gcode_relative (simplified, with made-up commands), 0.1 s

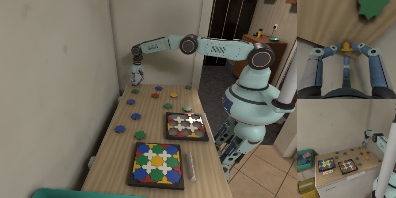R 708 -223 39, 12 -4 -99, 99 1 12, 35, tips 0 -25 147, 22 12 147, -23 13 146. Base. Camera 517 914 591, 7 -85 -52, -100 -8 -1

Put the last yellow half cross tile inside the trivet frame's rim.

G91 G1 X0.3 Y-0.3 Z-3.0 A0.0 B0.0 C0.0 S26.4
M100 (thumb) 0.0 2.5 0.0
M100 (index) -2.3 -1.3 0.0
M100 (middle) 2.5 -1.3 0.0
